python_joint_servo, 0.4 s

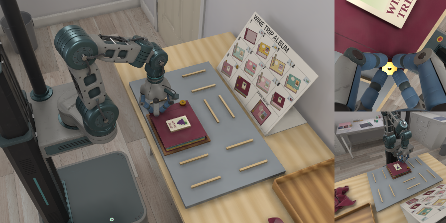R joints 68 -81 -12 140 0 53 -148, 345 -101 72, 0 0 -100, -95 31 0, 18, tips 0 -19 157, 18 0 157, 0 18 157, -20 0 157. Torso joints 503. Base. Camera 59 -1006 1111, 23 63 -74, 94 -35 0
arm.servo_j([1.189, -1.417, -0.216, 2.438, -0.006, 0.917, -2.589])
arm.gripper.move(0.018)
arm.move_thumb(0.000, -0.019, 0.157)
arm.move_index(0.018, 0.000, 0.157)
arm.move_middle(0.000, 0.018, 0.157)
arm.move_ring(-0.020, 0.000, 0.157)
torso.move(0.503)
base.move(0.000, 0.000, 0.000)

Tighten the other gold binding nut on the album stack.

arm.servo_j([1.279, -1.505, -0.162, 2.380, -0.012, 0.922, -1.663])
arm.gripper.move(0.002)
arm.move_thumb(0.000, -0.003, 0.148)
arm.move_index(-0.007, 0.000, 0.142)
arm.move_middle(0.000, -0.008, 0.142)
arm.move_ring(0.007, 0.000, 0.141)
torso.move(0.502)
